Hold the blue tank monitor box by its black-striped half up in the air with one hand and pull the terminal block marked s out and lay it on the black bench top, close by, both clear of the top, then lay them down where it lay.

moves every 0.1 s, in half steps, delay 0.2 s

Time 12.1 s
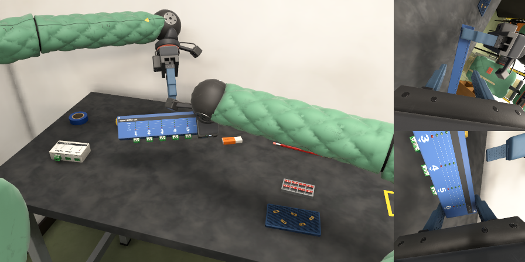C534 R503626448491571570491429570060e610589335 L484613455510571430509429430055e371565425

L499506486
L497504492
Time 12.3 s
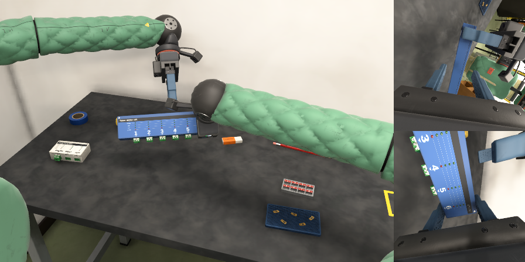C534 R503626448491571570491429570060e610589335 L484615453510571430509429430055e371564425

hold
hold
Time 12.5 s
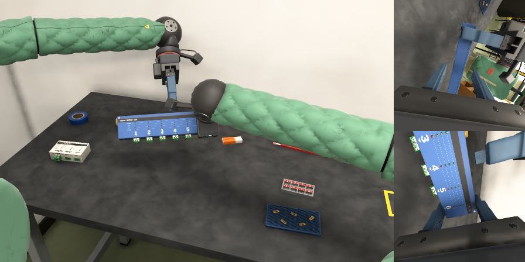C534 R503626448491571570491429570060e610589335 L484615453509571430509429430055e370564425

hold
hold
hold
